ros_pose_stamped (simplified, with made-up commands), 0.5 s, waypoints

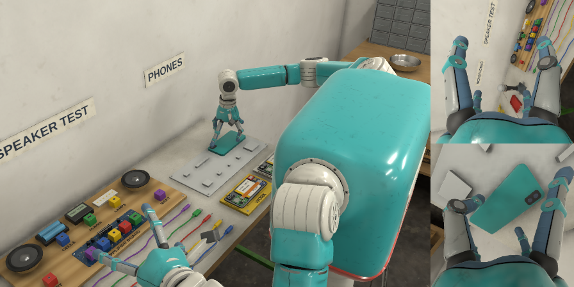R 516 -323 40, 1 0 -100, 99 -11 1, 76, tips 0 -45 123, 92 0 112, 0 44 123, -93 0 111. L 231 468 349, 87 -38 -30, -48 -80 -38, 126, tips 0 73 123, 73 0 123, 0 -73 123, -73 0 123. Base. Camera -139 823 902, 43 -70 -56, -86 -52 -2
right_pose: {position: {x: 0.5164, y: -0.3231, z: 0.0403}, orientation: {x: 0.745, y: 0.667, z: 0.003, w: 0.006}}
right_gripper: {position: 0.0763}
right_thumb: {thumb_x: 0.0000, thumb_y: -0.0453, thumb_z: 0.1234}
right_index: {index_x: 0.0922, index_y: 0.0000, index_z: 0.1120}
right_middle: {middle_x: 0.0000, middle_y: 0.0444, middle_z: 0.1233}
right_ring: {ring_x: -0.0933, ring_y: 0.0000, ring_z: 0.1112}
left_pose: {position: {x: 0.2310, y: 0.4677, z: 0.3491}, orientation: {x: 0.739, y: -0.320, z: 0.593, w: 0.003}}
left_gripper: {position: 0.1261}
left_thumb: {thumb_x: 0.0000, thumb_y: 0.0727, thumb_z: 0.1231}
left_index: {index_x: 0.0728, index_y: 0.0000, index_z: 0.1231}
left_middle: {middle_x: 0.0000, middle_y: -0.0728, middle_z: 0.1231}
left_ring: {ring_x: -0.0728, ring_y: 0.0000, ring_z: 0.1231}
base: {forward: 0.0000, left: 0.0000, turn_left: 0.000}

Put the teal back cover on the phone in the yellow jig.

right_pose: {position: {x: 0.5176, y: -0.3231, z: 0.0181}, orientation: {x: 0.745, y: 0.667, z: 0.003, w: 0.006}}
right_thumb: {thumb_x: 0.0000, thumb_y: -0.0445, thumb_z: 0.1232}
right_index: {index_x: 0.0962, index_y: 0.0000, index_z: 0.1081}
right_middle: {middle_x: 0.0000, middle_y: 0.0442, middle_z: 0.1231}
right_ring: {ring_x: -0.0957, ring_y: 0.0000, ring_z: 0.1084}
